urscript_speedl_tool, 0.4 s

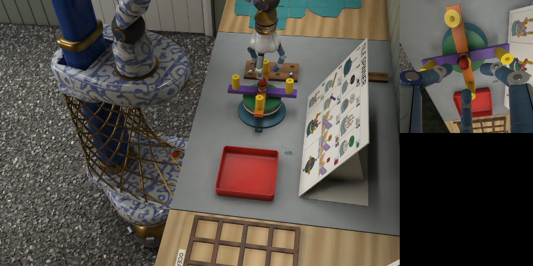R 124 1041 1211, 0 100 0, 62 0 -79, 50, tips 0 -33 146, 28 17 147, -28 16 147. Base. Camera 1228, -5 73 68, 100 7 0

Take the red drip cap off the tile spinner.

speedl(in_tool([-0.001, -0.006, 0.022, 0.00, 0.00, 0.15]), a=5)
rq_move(203)
set_thumb([0.000, 0.025, -0.008])
set_index([-0.032, -0.021, -0.013])
set_middle([0.032, -0.021, -0.013])
set_base([0.000, 0.000, 0.000])
